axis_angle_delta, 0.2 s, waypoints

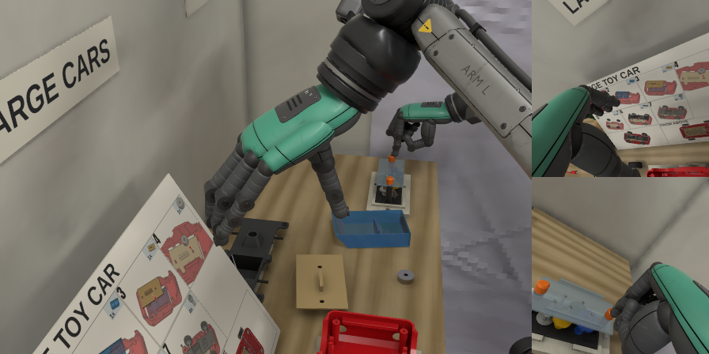R 165 -586 79, 36 -11 -93, 79 -49 36, 0, tips 21 44 80, 17 49 125, 6 44 75, -10 40 66, -22 39 59. L 508 -7 340, 0 0 -100, -100 0 0, 96, tips 15 12 123, 21 -106 124, 4 -106 125, -13 -107 122, -28 -104 102. Base. Camera 585 466 654, -12 -86 -50, -99 15 -3

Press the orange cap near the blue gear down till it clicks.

right position: 0.1 0.0 -1.6; rotation: 0.70 0.70 0.08 1.4; thumb: 0.0 0.0 0.0; index: -0.1 0.1 0.0; middle: 0.0 0.0 0.0; ring: 0.0 0.0 0.0; little: 0.0 0.0 0.0
left position: 0.2 -0.3 -0.1; rotation: 0.92 0.39 0.00 0.3
base: 0.0 0.0 0.0
